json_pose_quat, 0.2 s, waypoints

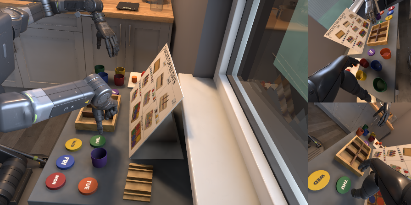R 489 -141 71, 5 -6 -100, 4 100 -6, 65, tips 15 8 124, 24 88 126, 6 88 125, -10 40 66, -21 39 60. L 441 348 142, 0 0 -100, -65 76 0, 96, tips 15 12 123, 21 -106 124, 4 -106 125, -13 -107 122, -28 -104 102. Base. Camera 597 -821 641, 8 82 -56, 100 -5 8
{"right": {"position": [0.489, -0.141, 0.071], "rotation": [0.026, 0.018, 0.999, -0.028], "gripper": 0.065, "thumb": [0.015, 0.008, 0.124], "index": [0.024, 0.088, 0.126], "middle": [0.006, 0.088, 0.125], "ring": [-0.010, 0.040, 0.066], "little": [-0.021, 0.039, 0.060]}, "left": {"position": [0.441, 0.348, 0.142], "rotation": [0.001, -0.346, 0.938, 0.000], "gripper": 0.096, "thumb": [0.015, 0.012, 0.123], "index": [0.021, -0.106, 0.124], "middle": [0.004, -0.106, 0.125], "ring": [-0.013, -0.107, 0.122], "little": [-0.028, -0.104, 0.102]}, "base": [0.000, 0.000, 0.000]}

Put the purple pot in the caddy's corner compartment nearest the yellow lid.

{"right": {"position": [0.494, -0.258, 0.073], "rotation": [-0.002, 0.026, 1.000, 0.000], "thumb": [0.015, 0.007, 0.125], "index": [0.023, 0.087, 0.126], "middle": [0.005, 0.086, 0.125]}, "left": {"rotation": [0.000, -0.346, 0.938, -0.002]}, "base": [0.000, -0.001, 0.001]}
